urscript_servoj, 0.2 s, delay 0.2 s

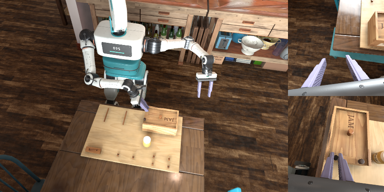R joints 57 -14 -65 78 -125 81 -13, 381 254 116, 0 50 -87, 100 1 0, 14. L joints 112 134 -95 112 -97 80 -8, 230 637 172, 42 11 -90, 26 -97 0, 64. Torso joints 340. Base. Camera 1217 353 1325, -61 -9 -79, -17 98 2
servoj([0.9890, -0.2431, -1.1412, 1.3633, -2.1775, 1.4195, -0.2224]) # right
rq_move(227) # right
servoj([1.9586, 2.3466, -1.6583, 1.9527, -1.6859, 1.4013, -0.1418]) # left
rq_move(128) # left
set_torso([0.340])
set_base([0.000, 0.000, 0.0000])

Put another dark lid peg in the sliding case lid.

servoj([0.9841, -0.2419, -1.1400, 1.3588, -2.1752, 1.4104, -0.2282]) # right
rq_move(203) # right
servoj([1.9586, 2.3458, -1.6581, 1.9516, -1.6855, 1.4017, -0.1421]) # left
set_base([0.000, 0.000, 0.0002])
